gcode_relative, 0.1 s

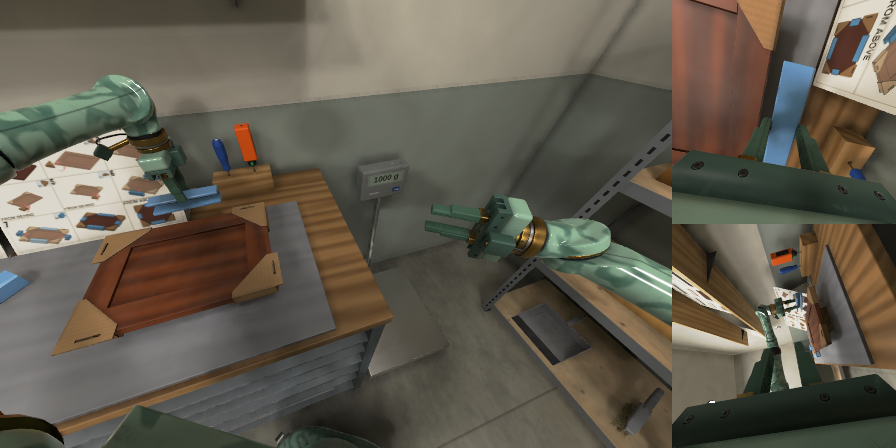R 479 -97 217, 9 100 0, -1 0 -100, 30. L 527 496 147, 0 0 -100, 86 52 0, 36. Base. Head 12 45. Camera 158 17 494, 69 15 -71, 21 -98 0

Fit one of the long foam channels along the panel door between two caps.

T2 G91 G1 X0.7 Y-2.5 Z-5.3 A0.0 B-0.2 C-0.5 S35.0
